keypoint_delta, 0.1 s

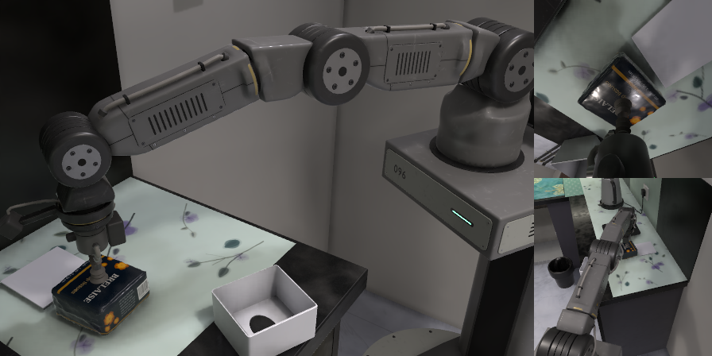R -229 518 612, 0 100 0, -50 0 87, 0. Base. Camera 569, 0 51 86, 100 0 0

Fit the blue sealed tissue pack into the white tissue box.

R501497500499500500499500500 B500500500
